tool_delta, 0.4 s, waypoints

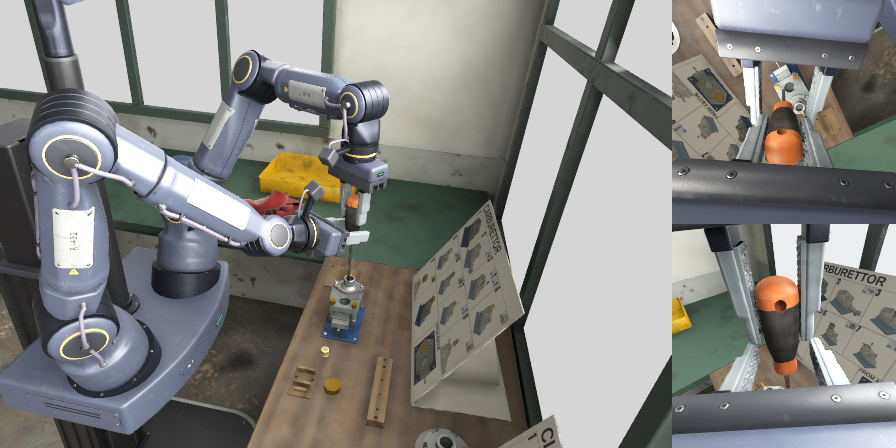R 57 477 803, 69 30 66, 69 0 -72, 54. L 58 442 804, -1 100 0, -69 0 72, 33. Base. Camera 757, 3 50 87, 100 -5 0

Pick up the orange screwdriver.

R500500490500500500501 L500500500500500500467 B500500500
